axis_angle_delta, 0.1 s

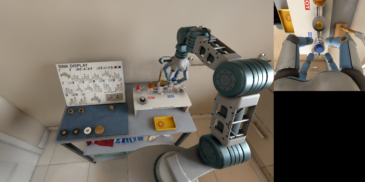R 511 -109 229, 0 0 -100, 71 -71 0, 56, tips 0 -37 158, 38 0 158, 0 38 158, -38 0 157. Base. Head -5 50. Camera 17 156 726, 64 -6 -77, -9 -100 0

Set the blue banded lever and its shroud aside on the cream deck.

position: 0.0 0.0 -2.4; rotation: 0.34 -0.66 -0.67 0.1; gripper: 5.6; thumb: 0.0 0.0 0.0; index: 0.0 0.0 0.0; middle: 0.0 0.0 0.0; ring: 0.0 0.0 0.1
base: 0.0 0.0 0.0
